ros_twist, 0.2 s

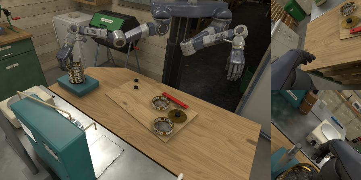R 322 -814 1045, 0 0 -100, 86 -50 0, 25, tips 15 27 124, 23 67 125, 6 67 125, -10 41 64, -21 39 58. L 451 141 1069, 0 0 -100, -94 34 0, 96, tips 15 12 123, 21 -106 124, 4 -106 125, -13 -107 122, -28 -104 102. Base. Camera 1277 -480 1593, -79 7 -61, 7 100 2

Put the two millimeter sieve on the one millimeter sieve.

right_twist: {linear: {x: 0.030, y: 0.011, z: 0.100}, angular: {x: 0.00, y: 0.00, z: 0.02}}
right_gripper: {position: 0.025}
right_thumb: {thumb_x: 0.000, thumb_y: 0.000, thumb_z: 0.000}
right_index: {index_x: 0.000, index_y: 0.000, index_z: 0.000}
right_middle: {middle_x: 0.000, middle_y: 0.000, middle_z: 0.000}
right_ring: {ring_x: 0.000, ring_y: 0.000, ring_z: 0.000}
right_little: {little_x: 0.000, little_y: 0.000, little_z: 0.000}
left_twist: {linear: {x: 0.000, y: 0.000, z: 0.000}, angular: {x: 0.00, y: 0.00, z: 0.00}}
left_gripper: {position: 0.096}
left_thumb: {thumb_x: 0.000, thumb_y: 0.000, thumb_z: 0.000}
left_index: {index_x: 0.000, index_y: 0.000, index_z: 0.000}
left_middle: {middle_x: 0.000, middle_y: 0.000, middle_z: 0.000}
left_ring: {ring_x: 0.000, ring_y: 0.000, ring_z: 0.000}
left_little: {little_x: 0.000, little_y: 0.000, little_z: 0.000}
cmd_vel: {linear: {x: 0.000, y: 0.000}, angular: {z: 0.00}}
